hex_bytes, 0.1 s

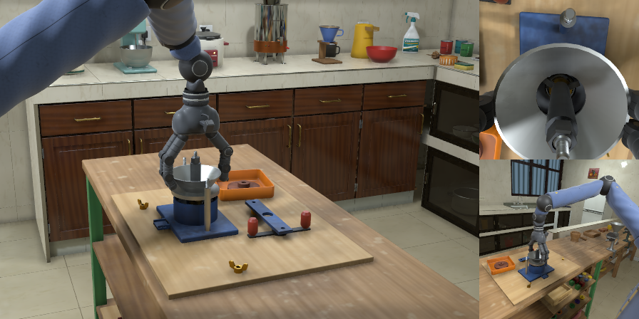R -94 487 1386, 0 100 0, -92 0 -39, 110, tips 0 -70 177, 15 63 178, -15 62 178. Base. Camera 616, 1 30 95, 100 -2 0

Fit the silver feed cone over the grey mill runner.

7FE7F9834800800800612800800800800800800800800800800800800
